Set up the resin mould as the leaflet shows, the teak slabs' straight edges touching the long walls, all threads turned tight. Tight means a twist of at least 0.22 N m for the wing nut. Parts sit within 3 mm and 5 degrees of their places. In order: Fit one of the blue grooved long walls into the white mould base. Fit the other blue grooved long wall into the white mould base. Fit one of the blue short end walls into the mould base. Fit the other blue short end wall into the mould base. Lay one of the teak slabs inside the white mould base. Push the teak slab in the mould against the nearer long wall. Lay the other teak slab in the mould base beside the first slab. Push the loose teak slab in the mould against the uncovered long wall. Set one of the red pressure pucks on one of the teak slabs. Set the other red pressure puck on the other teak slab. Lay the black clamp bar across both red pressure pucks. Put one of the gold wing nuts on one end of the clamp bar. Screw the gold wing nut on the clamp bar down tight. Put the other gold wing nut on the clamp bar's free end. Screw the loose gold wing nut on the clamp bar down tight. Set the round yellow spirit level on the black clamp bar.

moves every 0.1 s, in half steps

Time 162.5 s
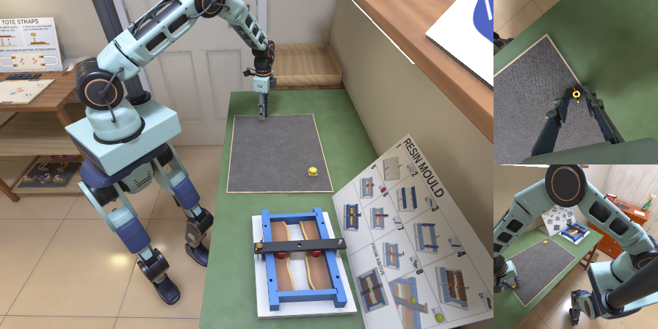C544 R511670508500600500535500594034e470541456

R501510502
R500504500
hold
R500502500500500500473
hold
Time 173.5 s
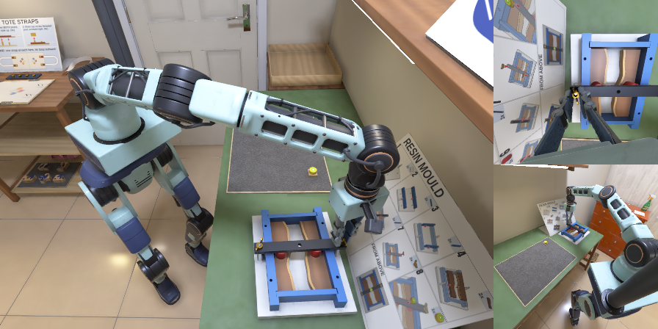C544 R551649341500600500404500471015e468562362

R498504501
R499506503
R499508503
R499508503
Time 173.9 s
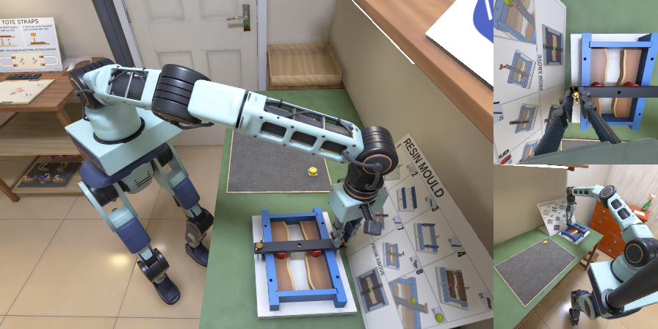C544 R551650341500600501404500471015e467562362

R499510503
R500510500
R500512500498500501500
hold
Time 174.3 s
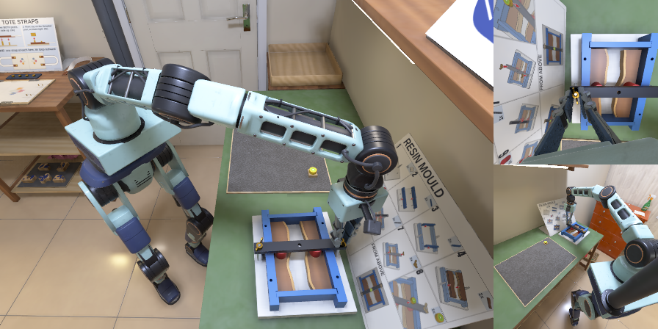C544 R551650341500600500404500471015e468562362

R500510500
hold
hold
R502502499
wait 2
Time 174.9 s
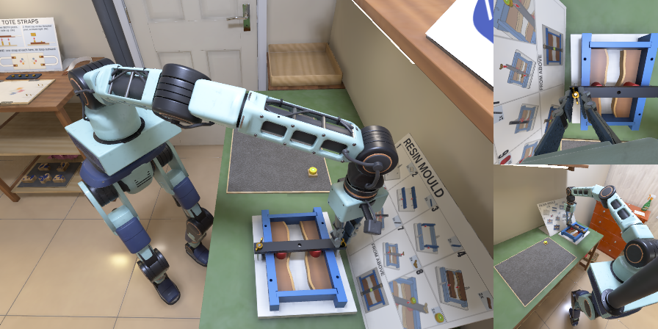C544 R551650341500600500404500471015e468562362

hold
hold
R500502500500546500500
R500502500499592498500
R500502500499608498500
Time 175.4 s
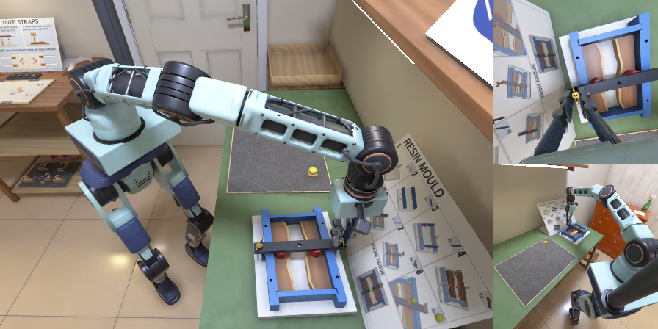C544 R551650341500600500400500504015e468561363

R499502503502612499500
R499502503502610499500
R499500503502610499500
R499500503502610499500
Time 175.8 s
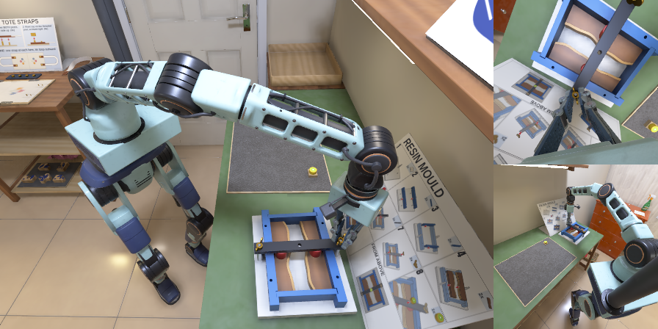C544 R551650341500600500436500577015e469559365

R500500504500610500500e499494507
R500500504500610500500
R501500506502610499500
R501500506501610497500
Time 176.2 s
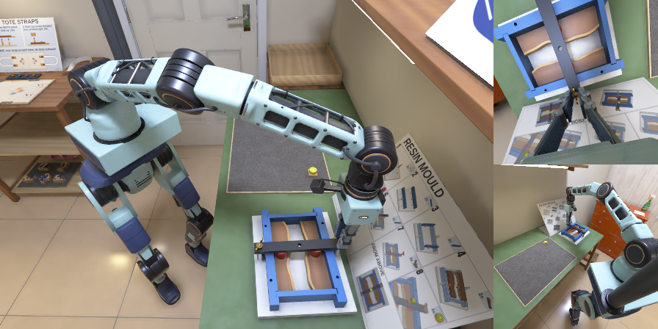C544 R551650341500600500514500599015e470558367

R501500506501610497500
R502500508502612499500
R504500507502610499500
R504500507503608498500
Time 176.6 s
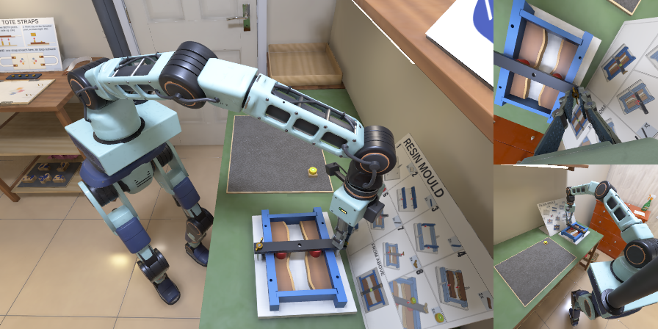C544 R551650340500600499582501557015e472556370

R504500507503612496500
R506500506501610497500
R506500506501610497500
R506500506503610496500
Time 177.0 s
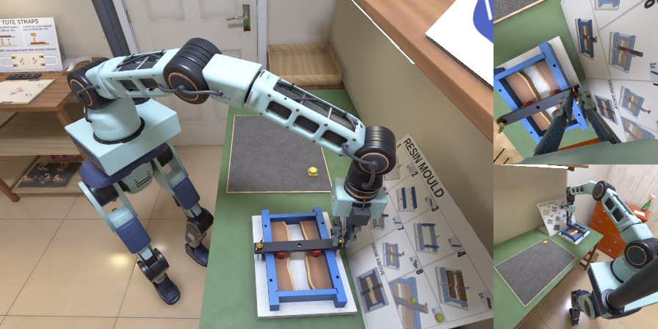C544 R551650340499600499597501478015e473556374

R507500505503610496500e502498508
R507500505501610497500e504500507
R507500505501606497500
R507500505500578496500
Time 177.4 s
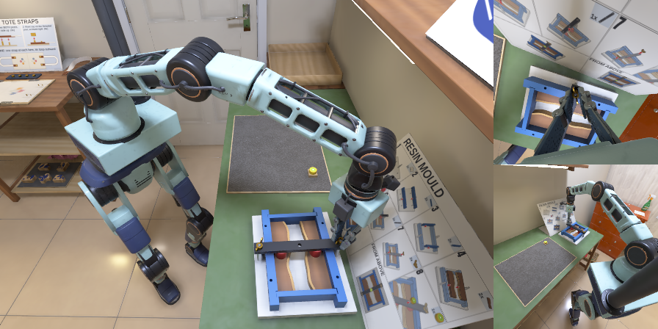C544 R551650340499600500550500413015e475556375

R507500505500540496537
R509500504499494498500
R504500503500452500500
R500500500500420500500
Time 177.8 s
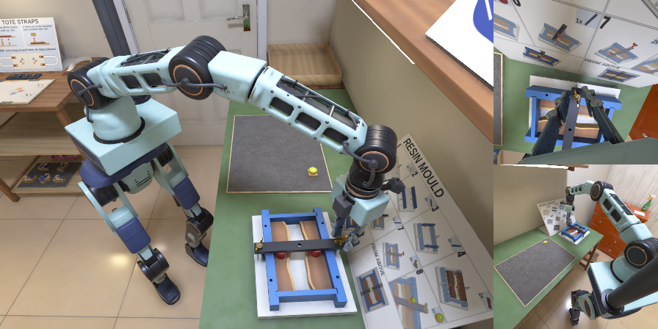C544 R552650341500600500550500413039e475555376

R499498498500400500500
R500500500498392501500
R499502503498390501500
R498500501498390501500
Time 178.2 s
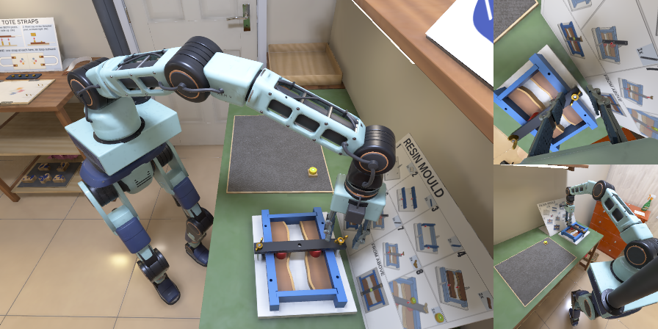C544 R552650341500600500597499474052e473555374

R498500501501392502500
R498500501501392502500
R498502501498390501500
R498500501498390501500e490506483
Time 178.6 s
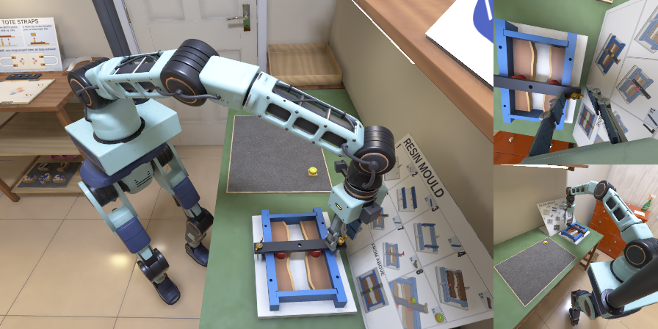C544 R551650341501600500585500553052e472556371

R498500501499388503500
R498500497501390502500
R500500500500390500460
R497500499498388501460
